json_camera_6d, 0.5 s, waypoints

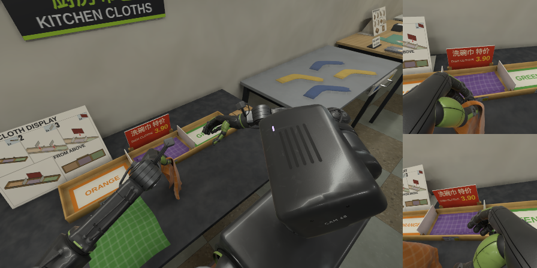R 36 9 816, -66 73 18, -46 -57 68, 65, tips 15 7 125, 21 87 125, 4 87 126, -13 87 122, -27 89 109. L -125 104 728, 43 31 85, 70 48 -53, 0, tips 18 -46 124, 21 -61 125, 4 -50 126, -12 -49 122, -27 -52 109. Base. Camera 764, -2 -75 -66
{"right": {"position": [0.036, 0.009, 0.816], "rotation": [-0.602, -0.367, -0.710, -0.457, -0.570, 0.683], "gripper": 0.065, "thumb": [0.015, 0.007, 0.125], "index": [0.021, 0.087, 0.125], "middle": [0.004, 0.087, 0.126], "ring": [-0.013, 0.087, 0.122], "little": [-0.027, 0.089, 0.109]}, "left": {"position": [-0.125, 0.104, 0.728], "rotation": [0.573, -0.820, 0.008, 0.698, 0.483, -0.529], "gripper": 0.000, "thumb": [0.018, -0.046, 0.124], "index": [0.021, -0.061, 0.125], "middle": [0.004, -0.050, 0.126], "ring": [-0.012, -0.049, 0.122], "little": [-0.027, -0.052, 0.109]}, "base": [0.000, 0.000, 0.000]}

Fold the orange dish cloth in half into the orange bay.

{"right": {"position": [0.036, 0.028, 0.823], "rotation": [-0.518, -0.516, -0.683, -0.400, -0.560, 0.726], "gripper": 0.065, "thumb": [0.015, 0.007, 0.124], "index": [0.021, 0.087, 0.125], "middle": [0.004, 0.087, 0.126], "ring": [-0.013, 0.087, 0.122], "little": [-0.027, 0.089, 0.109]}, "left": {"position": [-0.128, 0.059, 0.720], "rotation": [0.558, -0.758, 0.339, 0.798, 0.377, -0.470], "gripper": 0.000, "thumb": [0.016, -0.057, 0.119], "index": [0.020, -0.056, 0.123], "middle": [0.005, -0.044, 0.124], "ring": [-0.012, -0.049, 0.122], "little": [-0.027, -0.052, 0.109]}, "base": [0.000, 0.000, 0.000]}
